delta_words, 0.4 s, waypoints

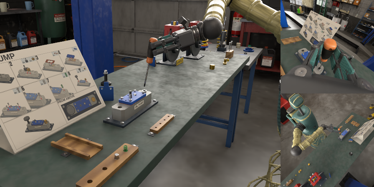R 61 210 1065, -95 31 -8, -9 0 100, 33. Camera 453, 0 36 93, 100 0 0

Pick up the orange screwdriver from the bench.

R down 4 tipnear 1 close 9
